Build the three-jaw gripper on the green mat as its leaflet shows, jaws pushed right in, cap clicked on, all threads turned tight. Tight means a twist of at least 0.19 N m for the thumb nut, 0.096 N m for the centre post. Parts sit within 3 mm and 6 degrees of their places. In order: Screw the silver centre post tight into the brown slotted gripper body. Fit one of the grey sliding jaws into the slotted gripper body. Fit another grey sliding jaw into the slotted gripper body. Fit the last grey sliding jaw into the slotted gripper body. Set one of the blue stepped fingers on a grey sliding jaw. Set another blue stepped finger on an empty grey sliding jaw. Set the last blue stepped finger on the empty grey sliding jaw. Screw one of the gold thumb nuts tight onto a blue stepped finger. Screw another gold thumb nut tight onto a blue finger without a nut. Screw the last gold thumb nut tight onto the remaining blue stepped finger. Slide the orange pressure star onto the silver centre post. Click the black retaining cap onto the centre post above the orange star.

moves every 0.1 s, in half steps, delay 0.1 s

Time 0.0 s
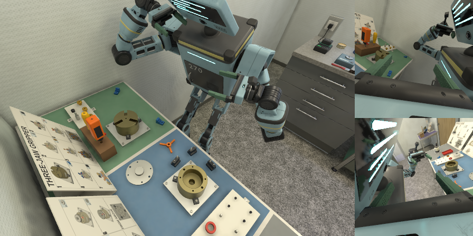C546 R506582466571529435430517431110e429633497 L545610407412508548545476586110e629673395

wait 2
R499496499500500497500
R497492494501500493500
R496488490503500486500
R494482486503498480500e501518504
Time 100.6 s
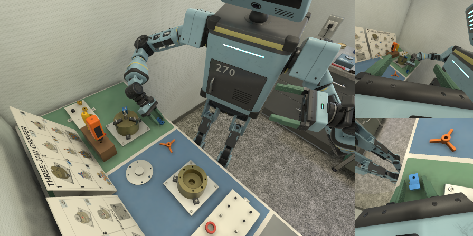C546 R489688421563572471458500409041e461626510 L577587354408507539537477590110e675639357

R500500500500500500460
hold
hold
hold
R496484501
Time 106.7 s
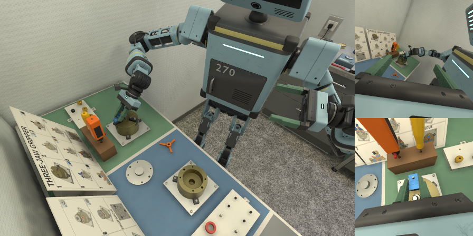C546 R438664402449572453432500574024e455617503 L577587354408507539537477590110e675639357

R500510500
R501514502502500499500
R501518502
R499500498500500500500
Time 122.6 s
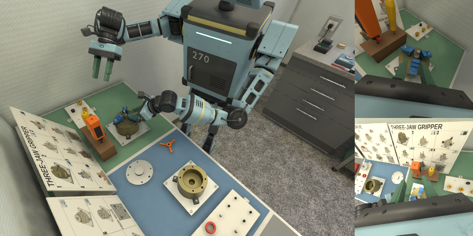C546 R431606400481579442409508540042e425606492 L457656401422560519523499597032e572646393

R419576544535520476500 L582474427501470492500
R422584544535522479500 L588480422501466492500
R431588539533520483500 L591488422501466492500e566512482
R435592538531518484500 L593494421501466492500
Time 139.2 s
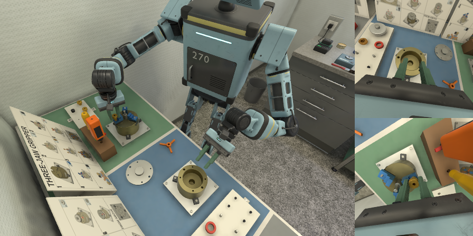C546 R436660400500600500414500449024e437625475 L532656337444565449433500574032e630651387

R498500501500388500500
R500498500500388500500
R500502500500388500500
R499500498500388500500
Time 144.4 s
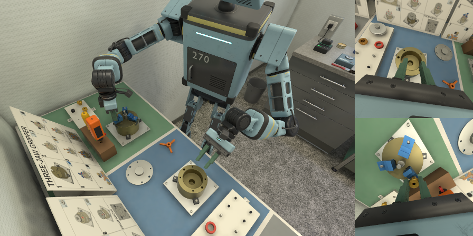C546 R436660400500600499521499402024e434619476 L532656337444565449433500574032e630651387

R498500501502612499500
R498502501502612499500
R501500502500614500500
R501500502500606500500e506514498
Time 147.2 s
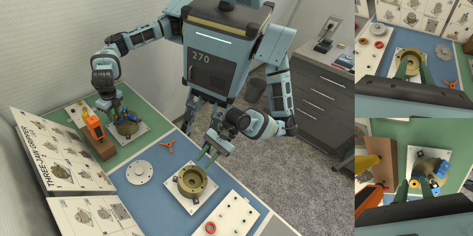C546 R436660401501600499527500596031e431610477 L532656337444565449433500574032e630651387

R500500500501388502500
R500500500500386500500
R500500500500388500500
R500500500498388501500e498486501
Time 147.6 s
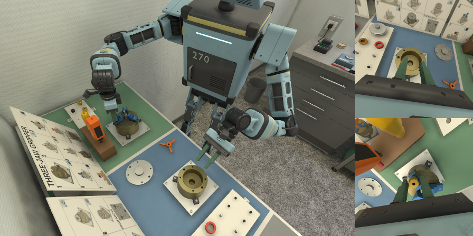C546 R436660401501600500456500590031e430609477 L532656337444565449433500574032e630651387

R500500500498386501500
R499498498500394500500
R500504500500434500500
R500500500
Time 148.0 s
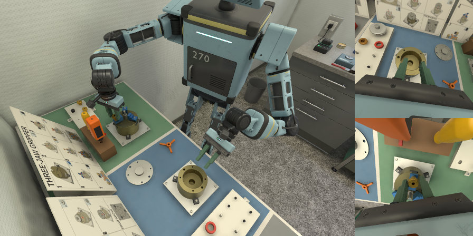C546 R436660400501600500406501533031e430607477 L532656337444565449433500574032e630651387

hold
hold
R500500500502546499482
R500500500502592499500
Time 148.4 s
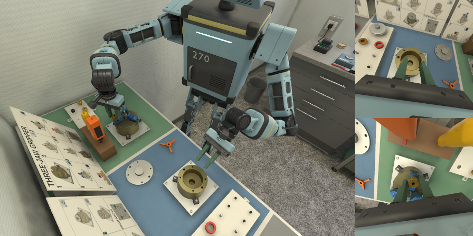C546 R436660401501600499406501533031e430607477 L532656337444565449433500574032e630651387

R500500500500612500500e500504497
R500500500500612500500
R500500500500612500500
R500500500500612500500
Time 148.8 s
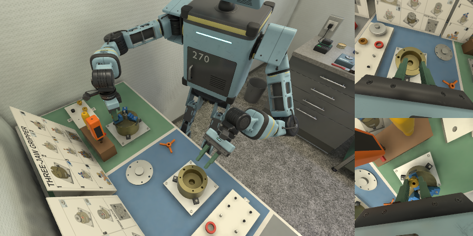C546 R436660401500600500459500591024e430608477 L532656337444565449433500574032e630651387

R500500500499614498500
R500502500499614498500e500506500
R499502498500612500500
R500502500500612500500
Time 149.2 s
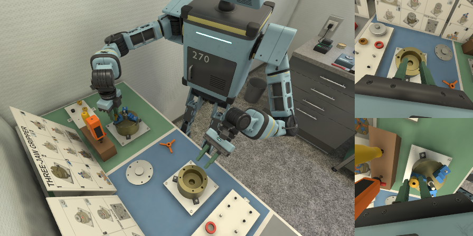C546 R436660401501600500549499587024e431610477 L532656337444565449433500574032e630651387

R500500500500614500500
R500500500499612498500
R500502500499612498500e503508500
R500502500500612500500
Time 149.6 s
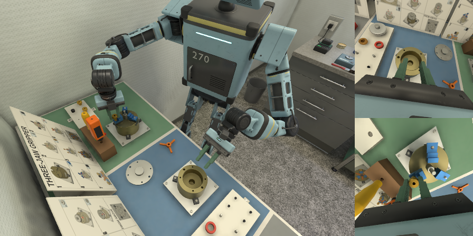C546 R436660401501600500595499532024e432613476 L532656337444565449433500574032e630651387

R500502500500614500500
R500502500500612500500
R500502500500614500500
R500500500500614500500e503510500
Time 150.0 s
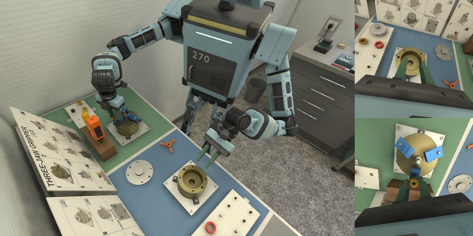C546 R436660400501600500587500451024e433615476 L532656337444565449433500574032e630651387

R500500500500612500500
R500500500500612500500
R500500500500612500500
R500502500500612500500e504512499
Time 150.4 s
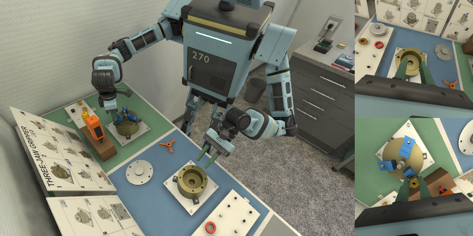C546 R436660400500600500522500402024e434618476 L532656337444565449433500574032e630651387

R500502500500614500500
R501500502500614500500
R501500502500612500500
R500502500500604500500
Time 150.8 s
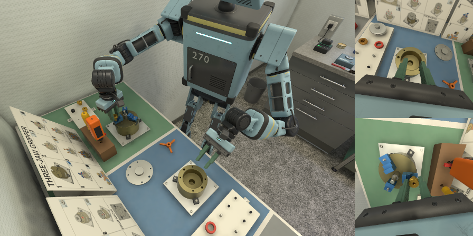C546 R436660400500600500434500425024e436622475 L532656337444565449433500574032e630651387

R500502500502566499500
R500500500500524500500
R501500502500504500500
hold
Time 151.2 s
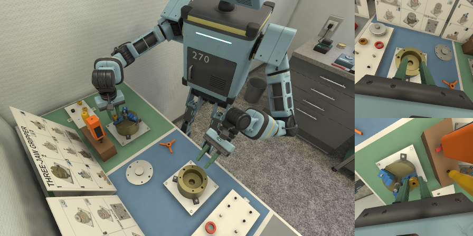C546 R436660400500600500415500448024e437624475 L532656337444565449433500574032e630651387

hold
R500500500500454500510e493486504
R500500500500406500507
R498500501500388500500
R500502500500388500500
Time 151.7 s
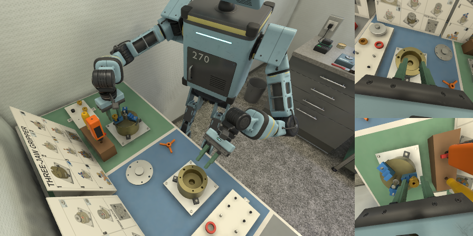C546 R436660400500600499437499422031e435622475 L532656337444565449433500574032e630651387

R500500500500388500500
R500498500500388500500
R500500500500386500500e491478502
R499498498500388500500
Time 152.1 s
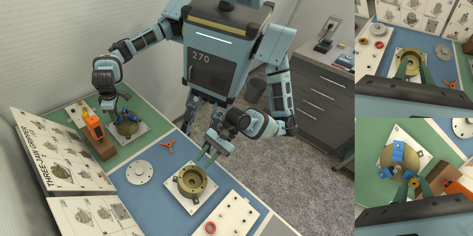C546 R436660401501600500515499401031e434619476 L532656337444565449433500574032e630651387

R497498500498388501500
R500500500501388502500
R500500500501388502500
R500500500500388500500
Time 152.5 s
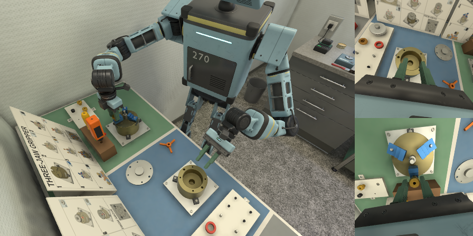C546 R436660400500600500589500453031e433615476 L532656337444565449433500574032e630651387

R500500500500388500500
R500500500498386501500e494482502
R500500500498388501500
R498498501500388500500
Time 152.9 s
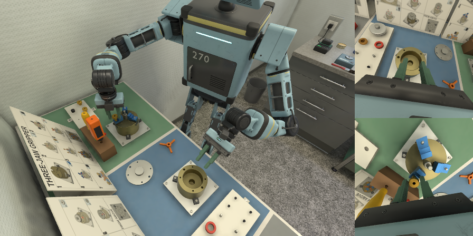C546 R436660400500600500597500525031e432613477 L532656337444565449433500574032e630651387

R500502500501388502500
R499500498501388502500
R500498500500388500500
R500498500500388500500
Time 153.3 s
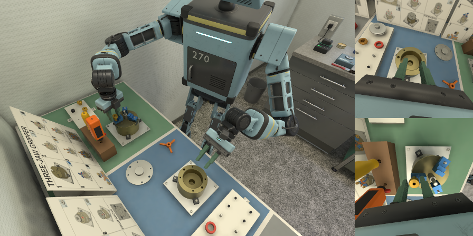C546 R436660400500600500537500593031e431610477 L532656337444565449433500574032e630651387

R500500500498388501500e494486502
R500500500498386501500
R500500500500388500500
R500500500501388502500
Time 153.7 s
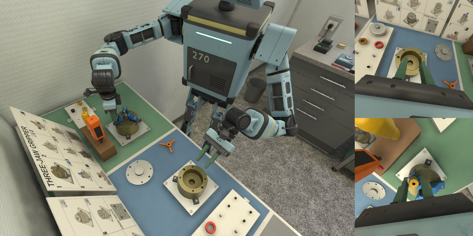C546 R436660400501600500466501594031e430608477 L532656337444565449433500574032e630651387

R500500500501386502500
R500500500500394500500
R500500500500434500500
R500500500500476500500
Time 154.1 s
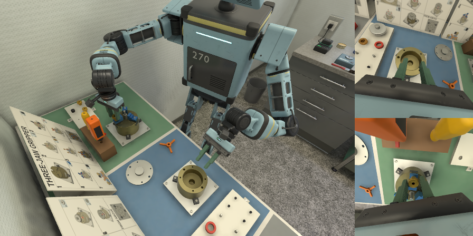C546 R436660400500600500408500539031e430607477 L532656337444565449433500574032e630651387

hold
hold
R500500500500548500482e498498501
R500500500499594498500
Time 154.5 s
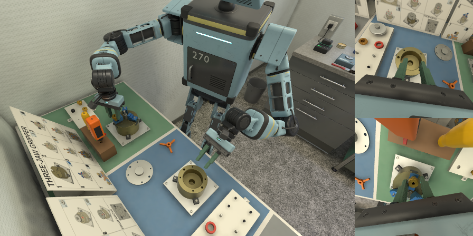C546 R436660400500600500404500529031e430607477 L532656337444565449433500574032e630651387

R498500501499612498500
R500500500500614500500
R500500500500612500500
R500500500500614500500e503504500
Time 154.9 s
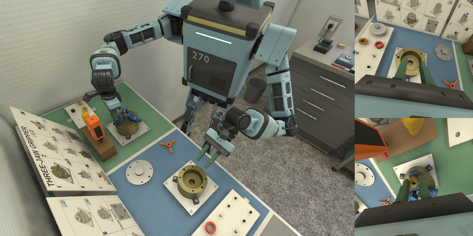C546 R436660401501600500450500586024e430608477 L532656337444565449433500574032e630651387

R500500500500614500500
R500500500500614500500
R500500500499612498500
R500500500499612498500e500506500
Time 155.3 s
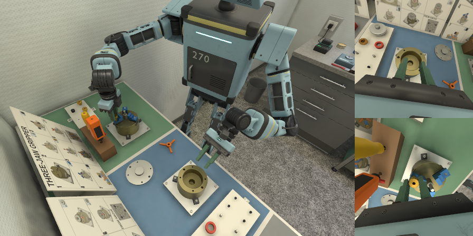C546 R436660401500600500531500595024e431610477 L532656337444565449433500574032e630651387

R500500500500612500500
R500500500500614500500
R500500500499612498500
R500500500499614498500
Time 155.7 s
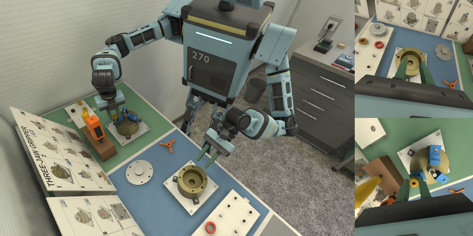C546 R436660401500600500595500531024e432613477 L532656337444565449433500574032e630651387

R500500500500612500500
R500502500500612500500e503506497
R500500500500614500500
R500500500499612498500
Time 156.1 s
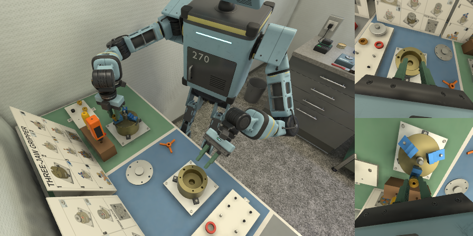C546 R436660400500600500591500459024e432615476 L532656337444565449433500574032e630651387

R500500500499612498500
R500500500500612500500
R500500500502612499500e506510498
R500500500502612499500
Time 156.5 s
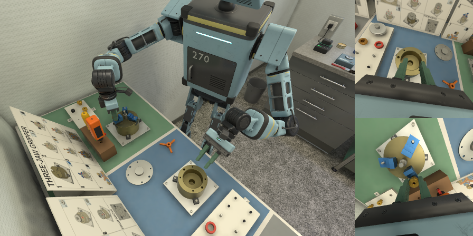C546 R436660400500600500531500405024e434618476 L532656337444565449433500574032e630651387

R500500500500612500500
R501500502500612500500
R501500502500614500500
R501500502502606499500e506512498
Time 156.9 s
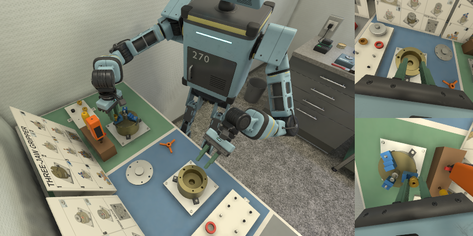C546 R436660400500600500451500413024e435621475 L532656337444565449433500574032e630651387

R501500502502568499500
R501502502500526500500
R501500502500506500500
hold
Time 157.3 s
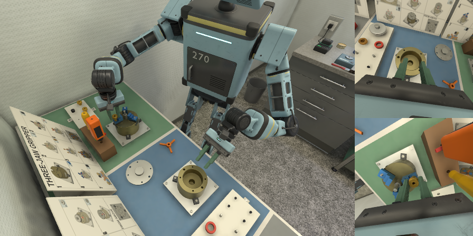C546 R436660400500600500415500447024e436623475 L532656337444565449433500574032e630651387

R501502502500494500510
R501500502500456500507
R500500500500416500500
R499498498500398500500
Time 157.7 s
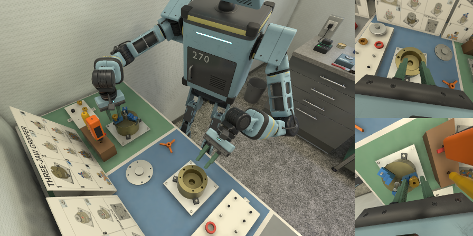C546 R436660401500600500428500430031e436622475 L532656337444565449433500574032e630651387

R500500500500396500500
R498500501500394500500
R500500500500394500500e490480503
R500500500500396500500
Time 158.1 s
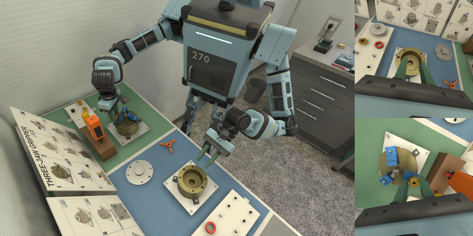C546 R436660401501600500488500401031e434620476 L532656337444565449433500574032e630651387

R499498498500394500500
R499500498498394501500
R500500500498394501500
R500500503500394500500
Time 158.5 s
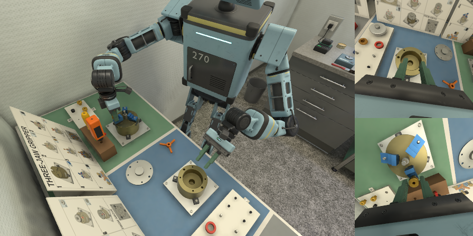C546 R436660400501600500562499421031e433616476 L532656337444565449433500574032e630651387

R500500500500394500500e496482501
R499500498501394502500
R499498498500394503500
R500502500500394500500
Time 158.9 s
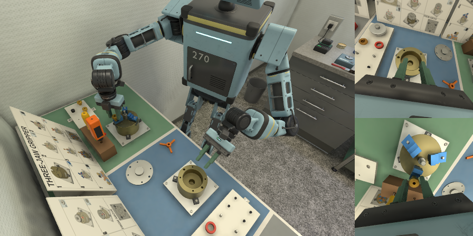C546 R436660400500600500599500488031e432613476 L532655337443564448433500574032e630651387

R500500500500402500500
R500498500500438500500
hold
hold
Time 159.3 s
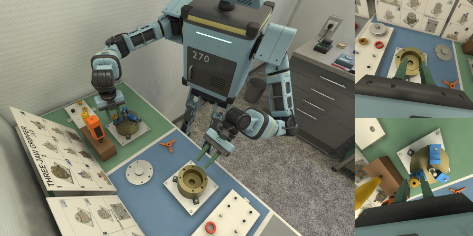C546 R436660400501600500585499552031e432612477 L532656337444565449433500574032e630651387

hold
R498500501500546500481
R500500500500590500500e500504500
R500500500500608500500
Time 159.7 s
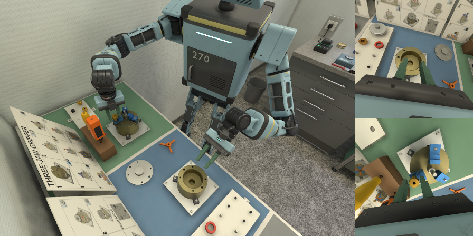C546 R436660401501600500595499532025e432612477 L532656337444565449433500574032e630651387

R500500500500610500500
R500500500500612500500
R500500500500610500500
R500502500499610498500e504510499
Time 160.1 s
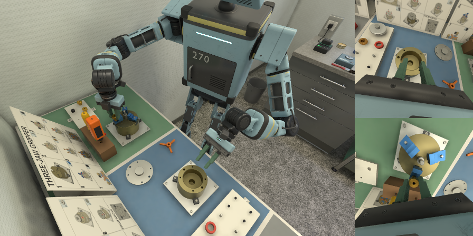C546 R436660400500600500589500454025e433615476 L532656337444565449433500574032e630651387

R500502500499612498500
R500502500502612499500
R500502500502612499500
R500500500499612498500
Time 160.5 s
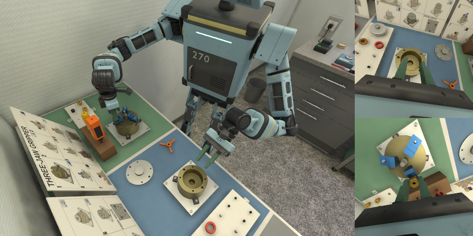C546 R436660400500600500537500407024e434617476 L532656337444565449433500574032e630651387

R500500500499604498500e503510500
R500500500500568500500
hold
hold
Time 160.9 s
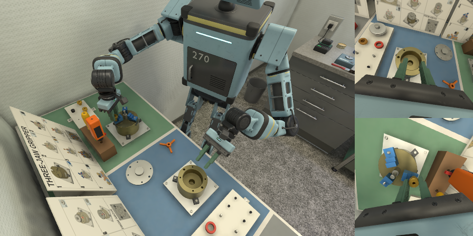C546 R436660400500600500469500405024e435619476 L532656337444565449433500574032e630651387

hold
R500500500500502500510
R500500500500502500509
hold
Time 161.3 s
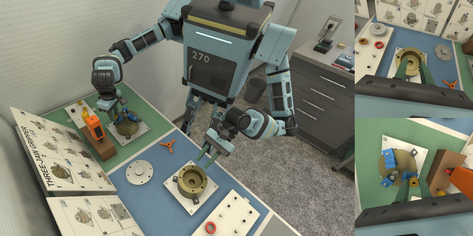C546 R436660400500600500468500405033e435619476 L532656337444565449433500574032e630651387

hold
R503484503
R505452506e487470503
R515434524e473450520
